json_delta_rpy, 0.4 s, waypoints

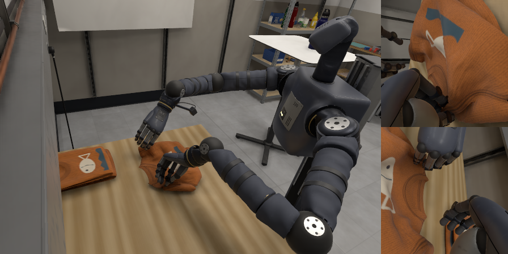R 651 80 77, 45 0 -89, 10 99 5, 47, tips 15 16 124, 21 78 125, 4 78 125, -13 78 122, -28 80 109. L 567 227 27, 46 35 -81, -45 88 12, 0, tips 16 -41 124, 22 -54 127, 3 -49 126, -12 -46 122, -28 -49 109. Base. Camera 545 794 637, -5 -83 -55, -99 0 11

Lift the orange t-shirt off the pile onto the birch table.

{"right": {"position": {"x": 2.1, "y": 7.4, "z": 7.2}, "rotation": {"roll": 3.6, "pitch": 8.6, "yaw": -12.3}, "thumb": {"thumb_x": 0.1, "thumb_y": -0.2, "thumb_z": 0.1}, "index": {"index_x": 0.0, "index_y": 0.0, "index_z": -0.2}, "middle": {"middle_x": 0.2, "middle_y": 0.7, "middle_z": 0.5}, "ring": {"ring_x": 0.0, "ring_y": 0.1, "ring_z": 0.0}, "little": {"little_x": 0.1, "little_y": 0.1, "little_z": 0.0}}, "left": {"position": {"x": 0.0, "y": 0.2, "z": 0.1}, "thumb": {"thumb_x": 5.9, "thumb_y": -42.0, "thumb_z": -26.4}, "index": {"index_x": -4.2, "index_y": 31.2, "index_z": -16.3}, "middle": {"middle_x": 2.4, "middle_y": 12.7, "middle_z": -7.9}, "ring": {"ring_x": 0.0, "ring_y": 0.1, "ring_z": 0.0}, "little": {"little_x": 0.1, "little_y": 0.0, "little_z": 0.0}}}
